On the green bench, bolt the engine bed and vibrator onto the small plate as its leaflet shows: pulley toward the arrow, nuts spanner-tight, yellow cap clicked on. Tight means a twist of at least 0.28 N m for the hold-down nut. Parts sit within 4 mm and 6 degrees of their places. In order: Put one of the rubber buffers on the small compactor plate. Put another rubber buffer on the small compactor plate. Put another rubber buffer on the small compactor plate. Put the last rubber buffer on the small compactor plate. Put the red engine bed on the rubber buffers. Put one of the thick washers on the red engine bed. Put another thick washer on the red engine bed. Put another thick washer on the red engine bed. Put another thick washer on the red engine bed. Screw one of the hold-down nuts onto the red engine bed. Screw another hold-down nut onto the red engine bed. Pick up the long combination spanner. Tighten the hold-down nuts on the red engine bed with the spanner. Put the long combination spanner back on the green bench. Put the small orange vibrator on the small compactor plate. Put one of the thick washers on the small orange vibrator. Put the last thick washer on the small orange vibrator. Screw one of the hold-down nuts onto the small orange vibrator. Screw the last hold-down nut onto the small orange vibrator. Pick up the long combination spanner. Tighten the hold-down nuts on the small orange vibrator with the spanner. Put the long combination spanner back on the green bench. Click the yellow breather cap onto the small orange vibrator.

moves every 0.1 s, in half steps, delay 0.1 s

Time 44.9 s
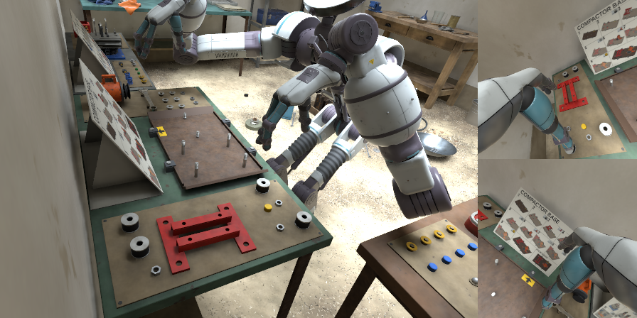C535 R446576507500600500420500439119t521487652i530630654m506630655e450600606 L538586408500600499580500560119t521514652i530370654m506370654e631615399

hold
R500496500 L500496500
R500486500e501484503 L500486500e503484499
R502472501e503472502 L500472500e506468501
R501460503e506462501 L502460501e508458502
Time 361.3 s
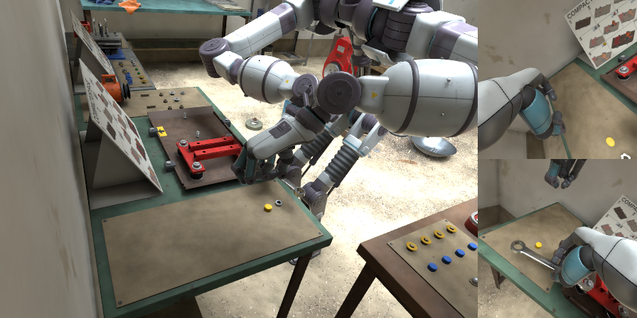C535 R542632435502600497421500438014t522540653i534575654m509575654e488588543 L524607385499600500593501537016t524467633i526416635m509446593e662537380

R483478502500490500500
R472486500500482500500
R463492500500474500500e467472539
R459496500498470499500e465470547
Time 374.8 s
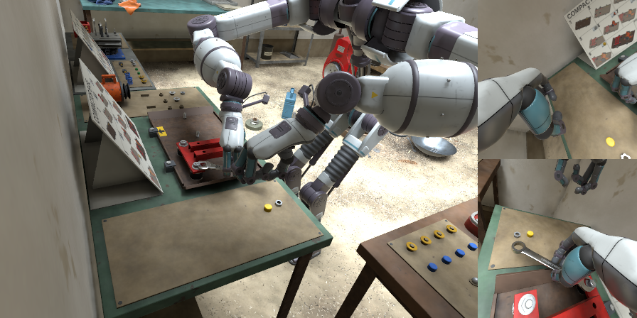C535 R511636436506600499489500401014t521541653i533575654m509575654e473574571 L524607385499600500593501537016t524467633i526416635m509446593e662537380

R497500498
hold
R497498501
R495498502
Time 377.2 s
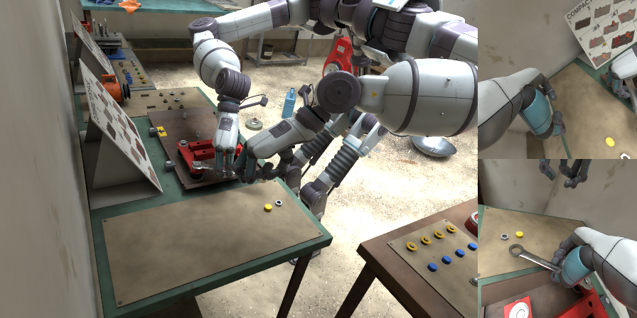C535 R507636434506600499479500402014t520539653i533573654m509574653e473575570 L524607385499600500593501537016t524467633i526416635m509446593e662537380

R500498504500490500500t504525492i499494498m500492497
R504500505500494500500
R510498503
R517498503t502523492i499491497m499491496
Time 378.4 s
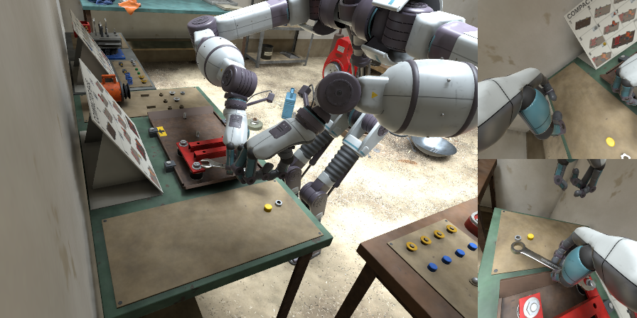C535 R513633435506600499486500401014t521541653i533575654m509576654e473574570 L524607385499600500593501537016t524467633i526416635m509446593e662537380

R491458511
R473460531500506500500
R458472554501512498500
R445484573501514498500e487488580
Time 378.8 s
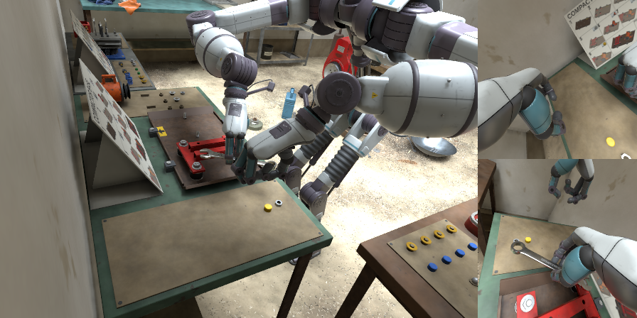C535 R511625438506600499484500401014t521541653i533575654m509576654e471569574 L525607385499600500593501537016t524467633i526416635m509446593e662537380

R441494577500516500500e490488586
R441498577500516500500e494490588
R443500576500516500500e498492586
R442500575500516500500e502492586
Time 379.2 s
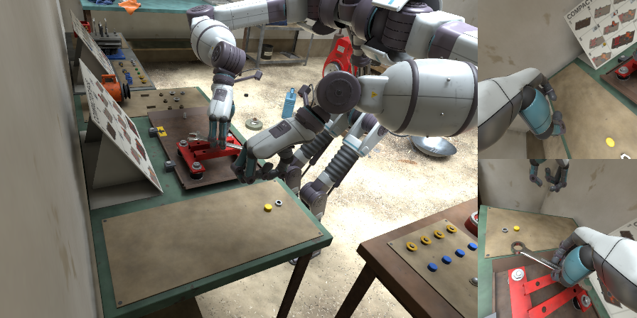C535 R499623454506600498473500404014t521541653i533575654m509576654e469567592 L524607385499600500593501537016t524467633i526416635m509446593e662537380

R441498577501516498500e505490585
R441498577501516498500e508488583
R445502573502514501500e511490575
R467498543502508501500e507490545
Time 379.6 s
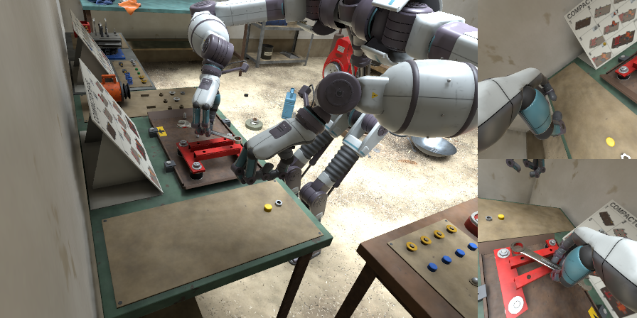C535 R486623471506600497461500408014t521541653i533575654m509576654e470565611 L524607385499600500593501537016t524467633i526416635m509446593e662537380

R489500515e501496514
Re498498499
hold
hold
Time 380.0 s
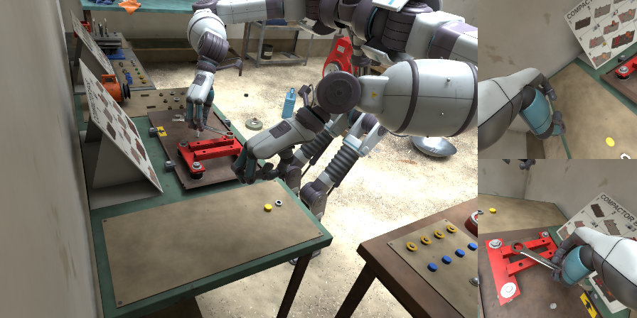C535 R482624477506600497458500409014t521541653i533575654m509576654e471564617 L525607385499600500593501537016t524467633i526416635m509446593e662537380

hold
R475498532500508500500
R450498564500514500500
R439498580500516500500e520484582
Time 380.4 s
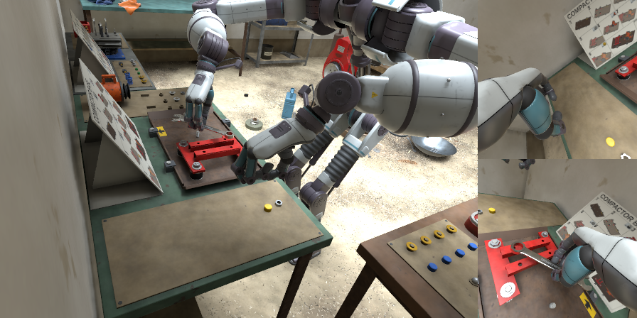C535 R480623479506600498456500410014t521541653i533575654m509576654e471564619 L524607385499600500593501537016t524467633i526416635m509446593e662537380

R441500579500516500500e520480578
R442500578500516500500e522482575
R443500576500516500500e524484571
R442498575500516500500e526482568
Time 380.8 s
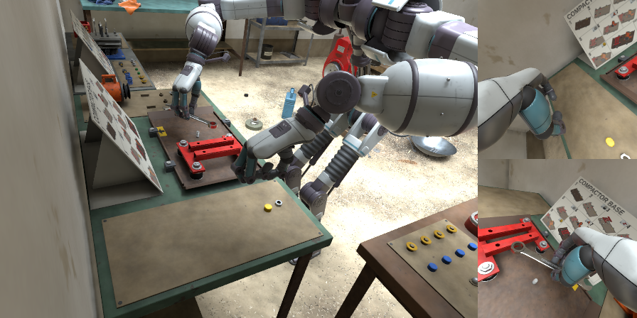C535 R467623496506600496445500416014t521541653i533575654m509576654e476560636 L524607385499600500593501537016t524467633i526416635m509446593e662537380

R441498577500518500500e528482564
R442500578500518500500e528482560
R442500578500516500500e529482558
R442498575500516500500e528480552
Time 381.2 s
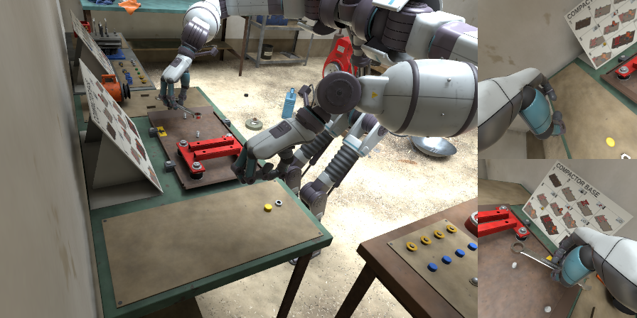C535 R454623513505600495435500424014t521541653i533575654m509576654e482557650 L524607385499600500593501537016t524467633i526416635m509446593e662537380

R441498577502516501500
R441498577502516501500
R441498577500516500500
R441500577500516500500
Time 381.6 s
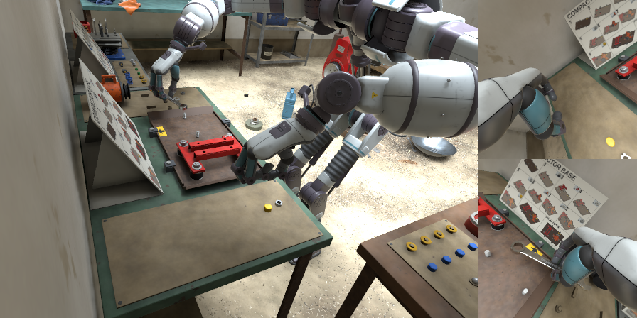C535 R442623529504600495427500432014t521541653i533575654m509576654e489553661 L524607385499600500593501537016t524467633i526416635m509446593e662537380

R442500578500516500500
R443498576500516500500e526482535
R443500576500516500500e524480532
R442506575502516501500e520486525
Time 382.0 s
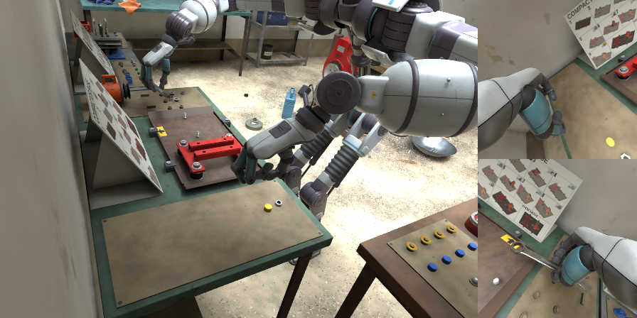C535 R429623546504600494419500441014t521541653i533575654m509576654e495550670 L524607385499600500593501537016t524467633i526416635m509446593e662537380

R444516572502516501500e518494521
R455538560499516502500
R467560546499516502500
R482564524
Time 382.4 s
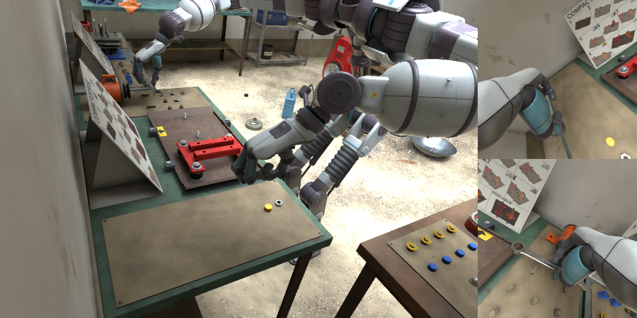C535 R418628561503600493413500451014t521541653i533575654m509576654e499549674 L525607385499600500593501537016t524467633i526416635m509446593e662537380

R493558508
R500544500502500501500
R503530499
R500514500
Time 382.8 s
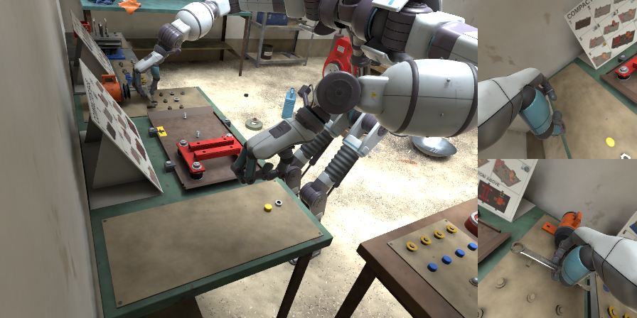C535 R415640564503600493411500455014t521541653i533575654m509576654e498553673 L524607385499600500593501537016t524467633i526416635m509446593e662537380

hold
hold
R501498498
hold
hold
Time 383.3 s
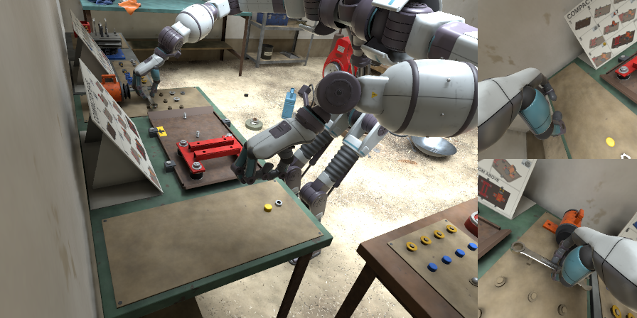C535 R415642564503600494411500455014t521541653i533575654m509576654e498553672 L524607385499600500593501537016t524467633i526416635m509446593e662537380

R500504500
R500508500500502500500
R500510500
R500508500502502501500
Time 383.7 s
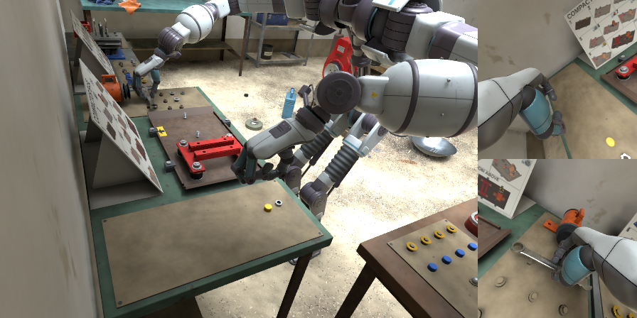C535 R415643564503600494410500456014t521541653i533575654m509576654e498554672 L524607385499600500593501537016t524467633i526416635m509446593e662537380

R500508500
R500506500t502517495i499493498m500492497
Rt501506498i500497499m500497499
R500500500t500499500i500501500m500501500
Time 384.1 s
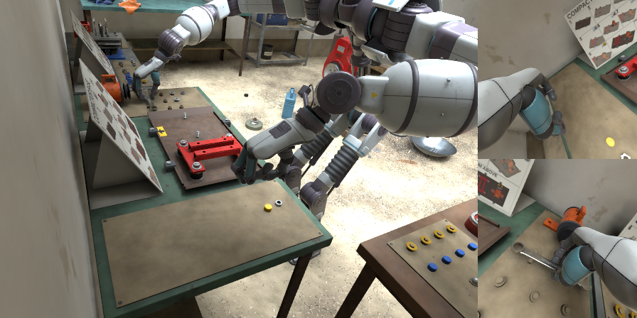C535 R415645564503600494410500457014t521541653i533575654m509576654e498555671 L524607385499600500593501537016t524467633i526416635m509446593e662537380

hold
Ri500501500m500501500
Rt500500499i500501500m500501500
Rt500498500i500503500m500503500
Rt500493500i500507500m500507500
Rt500492500
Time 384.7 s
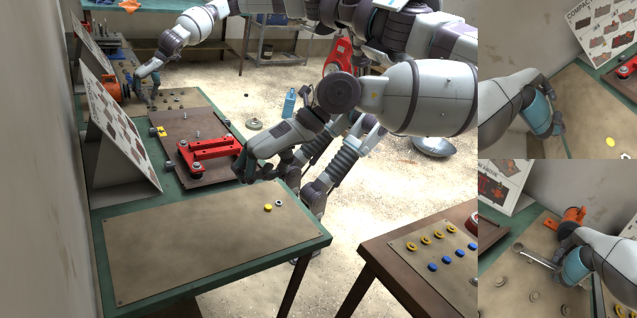C535 R415645564502600494410500457020t521538653i534578654m509578654e498555671 L524607385499600500593501537016t524467633i526416635m509446593e662537380

Rt500495500i500504500m500504500
hold
hold
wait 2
R500480500
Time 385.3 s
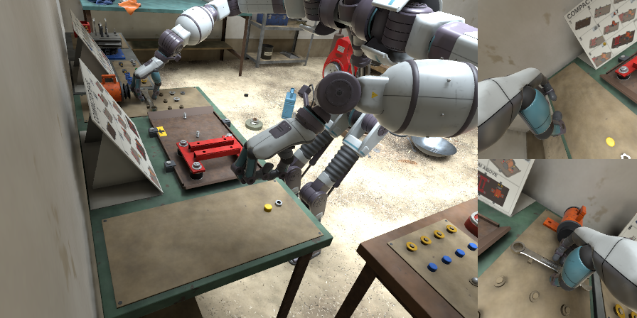C535 R415645564502600494410500457032t521531653i534584654m509584654e498555671 L524607385499600500593501537016t524467633i526416635m509446593e662537380

R500456500e502478508
R500430500
R500414500501502498500
R498410499501506498500
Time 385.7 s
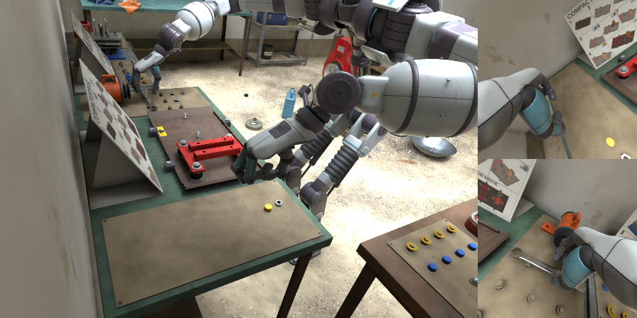C535 R415637564502600494410499456032t521531653i534584654m509584654e498551673 L524607385499600500593501537016t524467633i526416635m509446593e662537380

R497418498501514498500t500498500i500502500m500502500
R494436494500524500500t500495500i500506500m500506500
R491454492503532499500t500491500i500509500m500509500
R484464488503536499500t501489500i500511500m500510500e475496472
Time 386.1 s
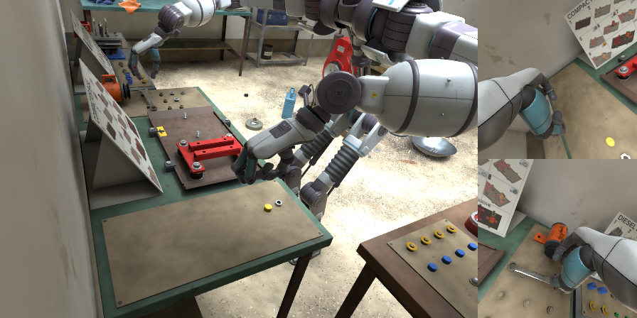C535 R414619564502600494406500466036t521530653i534586654m509587654e499547674 L525607385499600500593501537016t524467633i526416635m509446593e662537380

R476470486503538499500t501489500i500511500m500511500e468496463
R470476483503540499500t500489500i500511500m500511500
R470482481503538499500t500489500i500511500m500511500
R466486479503538499500t500488500i500511500m500511500
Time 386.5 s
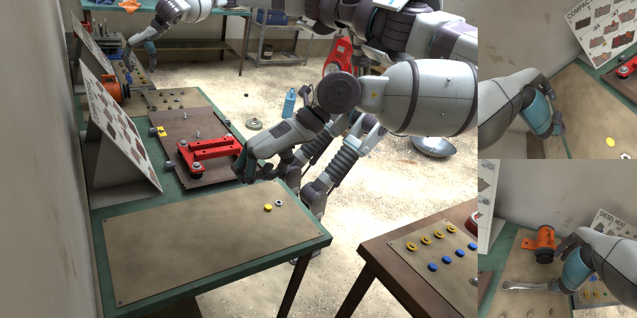C535 R410612561501600495400501494063t521517653i534600654m509600654e493547668 L525607385499600500593501537016t524467633i526416635m509446593e662537380

R464492478503538499500t500488500i500511500m500511500
R464496478504538500500t500488500i500511500m500511500
R464500478504538500500m500508500
R463502477503538502500e462508433
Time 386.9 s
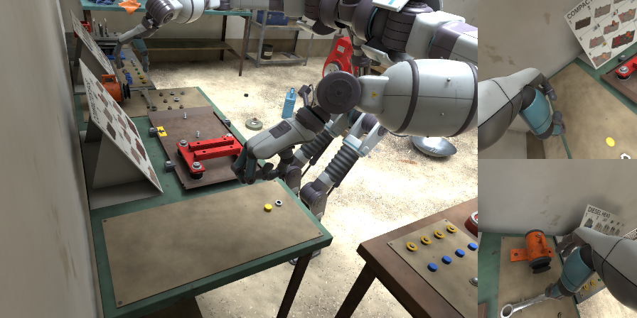C535 R402610557501600496403502522091t521502653i534614655m509614655e485550656 L524607385499600500593501537016t524467633i526416635m509446593e662537380

R462502478503538502500e463504431
R462500478503538499500
R464502478503538499500
R464502478504538500500
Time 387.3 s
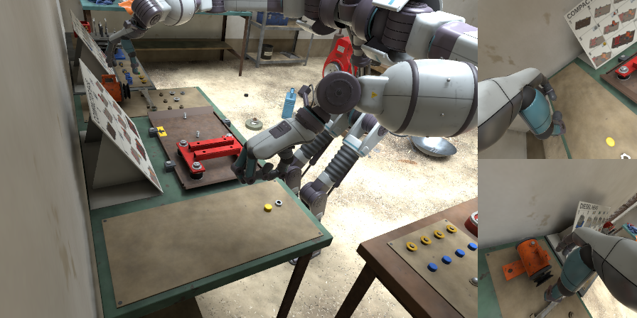C535 R394610553500600497413502549100t521498653i534618655m509618655e477552642 L524607385499600500593501537016t524467633i526416635m509446593e662537380

R464504478504538500500
R464508478503538499500
R464512478502536501500
R468516480503536502500e481504423
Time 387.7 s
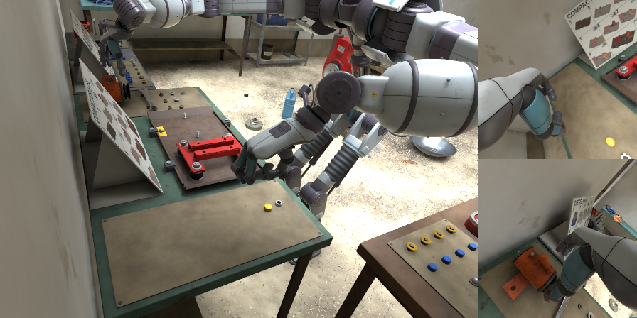C535 R387610548501600498430502572100t521498653i534618655m509618655e471554626 L524607385499600500593501537016t524467633i526416635m509446593e662537380

R470518483504534500500
R479522488503528499500
R489528491502520501500
R495530497
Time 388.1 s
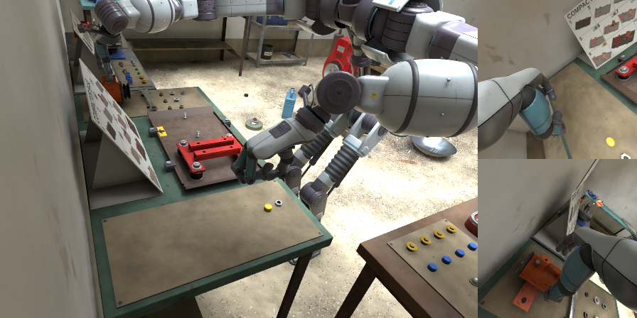C535 R381613545501600499448501586100t521498653i534618655m509618655e468555610 L524607385499600500593501537016t524467633i526416635m509446593e662537380

R497526501
R500516500
hold
hold
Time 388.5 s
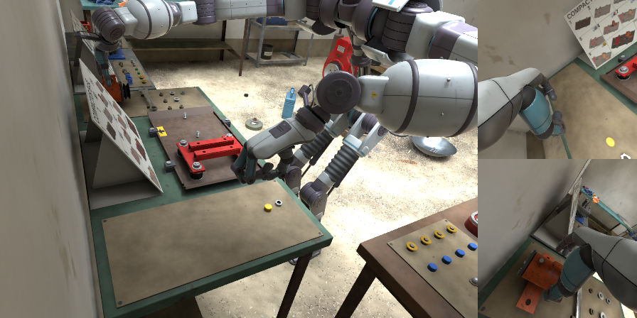C535 R380619544500600500454500589100t521498653i534618655m509618655e468558608 L524607385499600500593501537016t524467633i526416635m509446593e662537380

hold
R497518501500502500500
R496540503500504500500
R496562503e504522489
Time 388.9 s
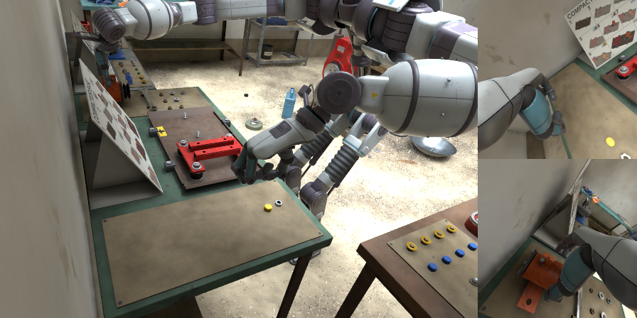C535 R380621544500600500454500589100t521498653i534618655m509618655e468559607 L525607385499600500593501537016t524467633i526416635m509446593e662537380

R496570503500502500500e503526486
R499564502500502500500e504526489
R500550500e505522491
R500530500
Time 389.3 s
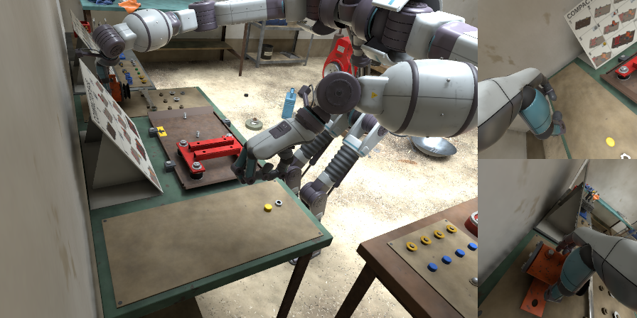C535 R379635545501600500456500590100t521498653i534618655m509618655e469564604 L524607385499600500593501537016t524467633i526416635m509446593e662537380

R500518500
R500508500
hold
Rt500502500i500498500m500498500
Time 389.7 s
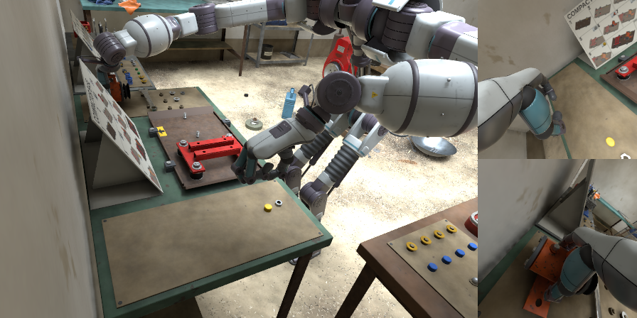C535 R379639544501600500456500590100t521498653i534618655m509618655e469566603 L524607385499600500593501537016t524467633i526416635m509446593e662537380

Rt500506500i500495500m500495500
Ri500495500
Rt500505500i500495500m500495500
Rt500505500i500495500m500495500
Rt500505500i500495500m500495500
